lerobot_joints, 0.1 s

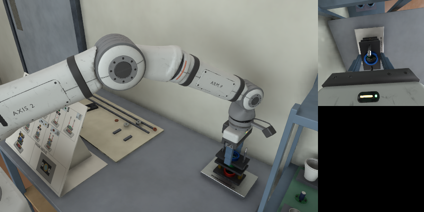R joints 29 65 52 0 63 62, 693 -351 99, 0 1 -100, -100 1 0, 55. Torso joints 558. Base. Camera 93 -557 629, 65 57 -51, 66 -75 0
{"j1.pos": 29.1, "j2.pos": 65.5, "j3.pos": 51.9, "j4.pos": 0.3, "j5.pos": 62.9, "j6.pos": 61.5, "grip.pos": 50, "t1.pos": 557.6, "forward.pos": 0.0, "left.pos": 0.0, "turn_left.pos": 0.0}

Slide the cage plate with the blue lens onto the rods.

{"j1.pos": 29.1, "j2.pos": 65.4, "j3.pos": 52.2, "j4.pos": 0.3, "j5.pos": 62.8, "j6.pos": 61.6, "grip.pos": 60, "t1.pos": 557.6, "forward.pos": 0.0, "left.pos": 0.0, "turn_left.pos": 0.0}
